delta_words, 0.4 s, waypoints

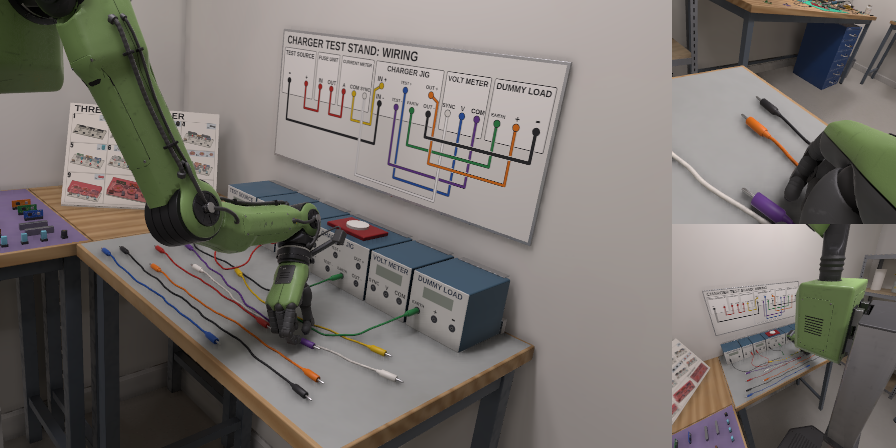R -5 529 940, 29 95 -10, -37 1 -93, 11, tips 17 28 107, 18 64 108, 6 43 74, -10 41 66. Base. Camera 536, 3 31 95, 99 -11 0

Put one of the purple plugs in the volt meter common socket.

R left 22 up 14 away 13 tipaway 6 ccw 6 tipright 2 close 2t500502500i500500500m500500500r500500500 B500500500
